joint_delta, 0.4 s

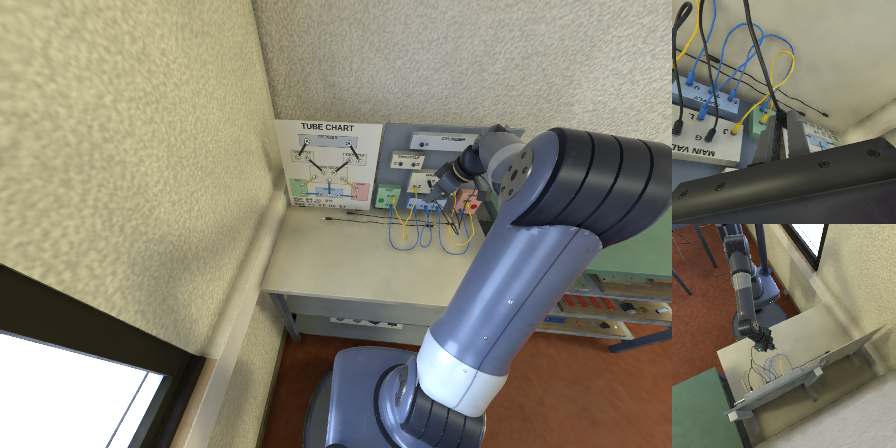R joints 17 31 75 23 69 -77, 566 -70 1021, 22 31 -92, -80 61 1, 11. Torso joints 463. Camera 19 162 1486, 66 7 -75, 11 -99 0

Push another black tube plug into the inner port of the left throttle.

R466492486475347835489
